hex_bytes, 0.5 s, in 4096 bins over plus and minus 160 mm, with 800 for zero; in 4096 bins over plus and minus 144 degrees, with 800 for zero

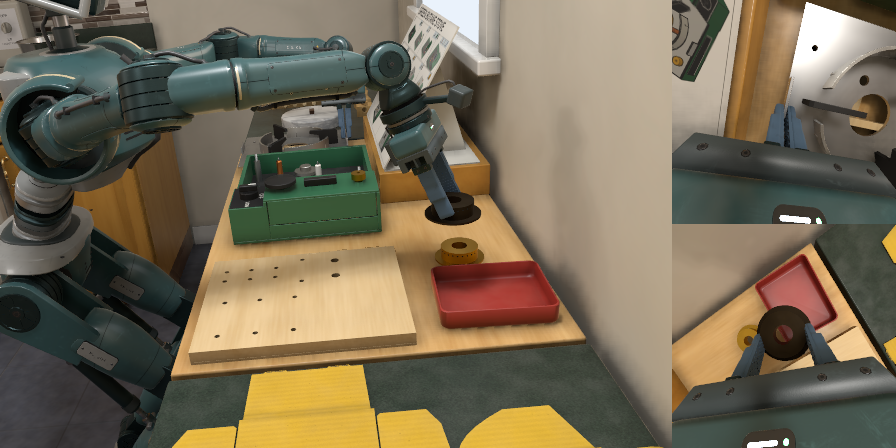R 131 361 845, 39 91 -13, -32 0 -95, 55. L -13 467 1566, 1 94 -34, -100 -1 -4, 3. Base. Camera 506, -3 41 91, 100 8 0

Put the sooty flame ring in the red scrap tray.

82D997BB3800800800979800800800800800800FFF800800800
